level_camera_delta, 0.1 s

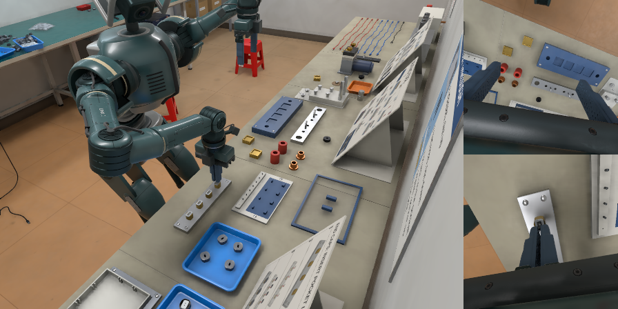R -69 670 775, 0 100 1, 86 1 -52, 3. L 40 403 1092, 0 100 0, 39 0 92, 110. Base. Camera 725, -2 60 80, 100 3 0

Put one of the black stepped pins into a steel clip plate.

R500505499500499500497 L500500500
